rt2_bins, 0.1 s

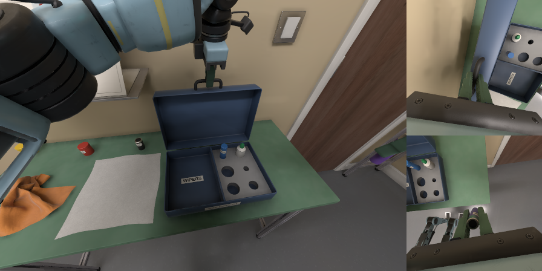R 395 -378 250, 24 7 -97, 27 -96 -1, 17. L 629 -17 293, 27 4 -96, -95 -16 -28, 10. Base. Head 0 44. Camera 217 1 460, 72 0 -69, 0 -100 0

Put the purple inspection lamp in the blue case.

0 128 128 128 128 128 128 230 133 129 127 128 128 128 255 128 128 128 128 128
